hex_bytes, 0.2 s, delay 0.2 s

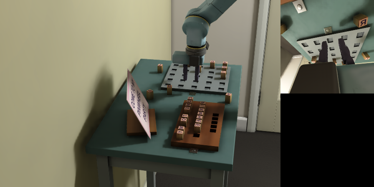R 167 634 1316, -1 100 0, -97 -1 24, 27. Camera 1516, -2 47 89, 100 4 0

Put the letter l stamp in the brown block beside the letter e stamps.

5B48777FF8257F37FE9FD
